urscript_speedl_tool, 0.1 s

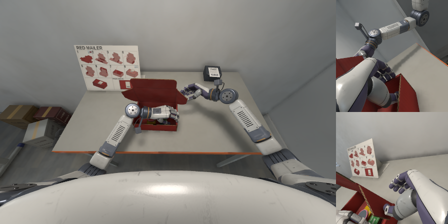R 92 469 430, -86 50 -11, -13 -1 99, 41, tips 14 21 124, 21 77 126, 4 77 126, -13 78 121, -28 80 109. L 26 549 308, 56 83 3, -82 56 -8, 37, tips 15 -21 124, 21 -72 125, 4 -74 124, -12 -73 122, -28 -75 109. Base. Head 0 56. Camera 1406, 0 83 56, 100 0 0

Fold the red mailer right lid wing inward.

speedl(in_tool([0.053, -0.024, 0.085, 0.00, 0.00, 0.00]), a=5) # right
rq_move(130) # right
set_thumb([0.002, -0.016, 0.001]) # right
set_index([0.000, 0.000, 0.000]) # right
set_middle([0.000, 0.000, 0.000]) # right
set_ring([0.000, 0.000, 0.000]) # right
set_little([0.000, 0.000, 0.000]) # right
speedl(in_tool([0.000, 0.000, 0.000, 0.00, 0.00, 0.00]), a=5) # left
rq_move(164) # left
set_thumb([0.000, 0.000, 0.000]) # left
set_index([0.000, 0.000, 0.000]) # left
set_middle([0.000, 0.000, 0.000]) # left
set_ring([0.000, 0.000, 0.000]) # left
set_little([0.000, 0.000, 0.000]) # left
set_base([0.000, 0.000, 0.00])
set_head([0.00, 0.00])
